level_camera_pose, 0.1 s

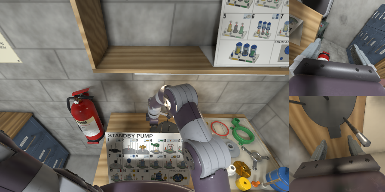R 55 712 460, -1 100 1, -1 1 -100, 64. L -383 588 118, 1 100 0, -96 1 -28, 94. Base. Camera 803, 0 69 72, 100 0 0
R514678365499600501499501400064 L404647280501600500404501472094 B500500500

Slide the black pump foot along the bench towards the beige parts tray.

R514681366500600501498501400064
